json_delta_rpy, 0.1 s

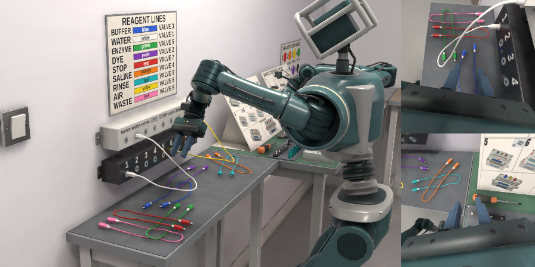R 368 -396 1038, 54 20 -82, 34 -94 0, 30. L 500 175 1002, 7 63 -77, 98 -19 -7, 35. Base. Camera -285 1601 1516, 43 -86 -26, -90 -45 1

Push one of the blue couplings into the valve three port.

{"left": {"position": {"x": -1.5, "y": 12.9, "z": -13.1}, "rotation": {"roll": 1.1, "pitch": -0.9, "yaw": 3.1}}}
